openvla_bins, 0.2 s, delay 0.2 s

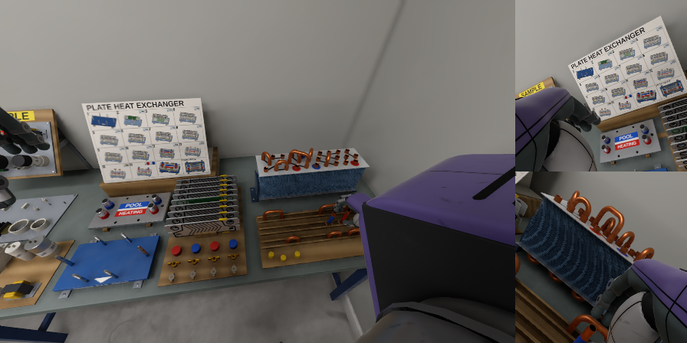R 269 138 564, -9 49 87, -28 -85 45, 27, tips 16 26 124, 23 68 125, 7 68 125, -10 41 66. L -322 -6 243, 0 72 70, 45 62 -64, 96, tips 15 12 123, 21 -106 124, 4 -106 125, -13 -107 122. Base. Head -27 44. Camera 609, 0 -72 -70

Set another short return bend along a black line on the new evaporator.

128 138 137 129 132 131 72 128 128 128 128 128 128 128 128 128 128 128 128 128 128 128 128 128 128 255 128 128 128 128 128 128 128 128 128 128 128 128 128 128 128 128 128
